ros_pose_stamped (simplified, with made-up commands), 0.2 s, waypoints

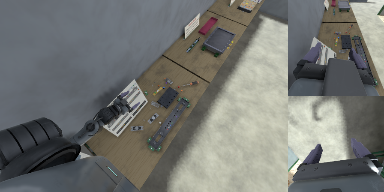R 225 -709 166, 0 0 -100, 8 100 0, 94. L 370 252 400, 89 -6 -46, -15 -98 -15, 94. Base. Head 37 66. Camera 207 36 1035, 32 24 -92, 60 -80 0
right_pose: {position: {x: 0.2255, y: -0.7095, z: 0.1656}, orientation: {x: -0.041, y: -0.999, z: 0.000, w: 0.001}}
right_gripper: {position: 0.0940}
left_pose: {position: {x: 0.3704, y: 0.2524, z: 0.4002}, orientation: {x: -0.848, y: 0.101, z: -0.521, w: 0.024}}
left_gripper: {position: 0.0940}
base: {forward: 0.0000, left: 0.0000, turn_left: 0.000}
head: {pan: 0.643, tilt: 1.157}

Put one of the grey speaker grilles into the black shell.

right_pose: {position: {x: 0.2257, y: -0.7098, z: 0.1655}, orientation: {x: -0.041, y: -0.999, z: 0.000, w: 0.002}}
left_pose: {position: {x: 0.3703, y: 0.2520, z: 0.4001}, orientation: {x: -0.848, y: 0.101, z: -0.521, w: 0.024}}
base: {forward: 0.0048, left: -0.0048, turn_left: 0.054}
